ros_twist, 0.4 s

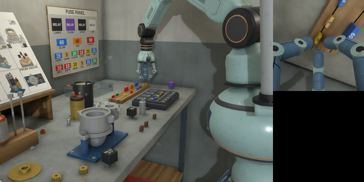R 469 -367 59, 1 -1 -100, 100 1 1, 20, tips 0 -18 146, 15 9 146, -16 9 147. Base. Camera -36 836 329, 41 -88 -26, -91 -42 0

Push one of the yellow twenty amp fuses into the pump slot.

twist: {linear: {x: 0.003, y: 0.001, z: -0.035}, angular: {x: 0.00, y: 0.00, z: 0.00}}
gripper: {position: 0.020}
thumb: {thumb_x: 0.000, thumb_y: 0.000, thumb_z: 0.000}
index: {index_x: 0.000, index_y: 0.000, index_z: 0.000}
middle: {middle_x: 0.000, middle_y: 0.000, middle_z: 0.000}
cmd_vel: {linear: {x: 0.000, y: 0.000}, angular: {z: 0.000}}
